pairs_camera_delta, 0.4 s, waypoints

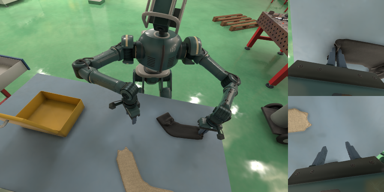R -70 115 719, -5 65 76, -50 -67 54, 60. L 342 217 789, -13 64 75, -98 -18 -2, 7. Base. Camera 735, 6 -65 -76

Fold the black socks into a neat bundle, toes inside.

R: position x=+0 y=+0 z=+0 | L: position x=-24 y=-30 z=-25 rotation rx=+0.3 ry=-0.4 rz=-0.7 grip=-7 | base forward=+0 left=+0 turn_left=+0.0
